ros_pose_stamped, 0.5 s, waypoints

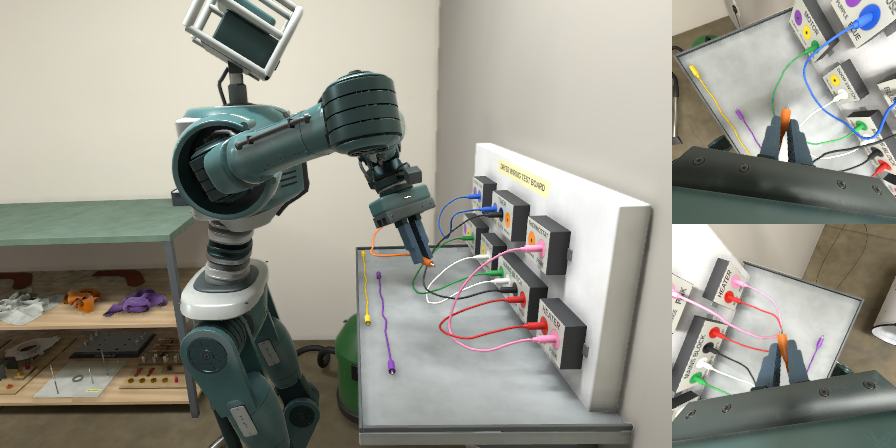R 385 -204 214, 33 -34 -88, -82 -57 -8, 11. L 391 114 220, 40 29 -87, 71 -70 9, 11. Base. Camera 263 -964 507, -4 96 -29, 100 3 -4
right_pose: {position: {x: 0.3848, y: -0.2039, z: 0.2138}, orientation: {x: 0.856, y: -0.456, z: 0.232, w: 0.075}}
right_gripper: {position: 0.0115}
left_pose: {position: {x: 0.3906, y: 0.1138, z: 0.2204}, orientation: {x: -0.888, y: -0.384, z: -0.249, w: 0.055}}
left_gripper: {position: 0.0115}
base: {forward: 0.0000, left: 0.0000, turn_left: 0.000}

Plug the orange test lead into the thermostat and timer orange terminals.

right_pose: {position: {x: 0.4588, y: -0.1902, z: 0.2497}, orientation: {x: 0.947, y: -0.192, z: 0.256, w: -0.033}}
right_gripper: {position: 0.0001}
left_pose: {position: {x: 0.4614, y: 0.0200, z: 0.2462}, orientation: {x: -0.950, y: -0.161, z: -0.265, w: -0.040}}
left_gripper: {position: 0.0005}
base: {forward: 0.0001, left: 0.0000, turn_left: 0.000}
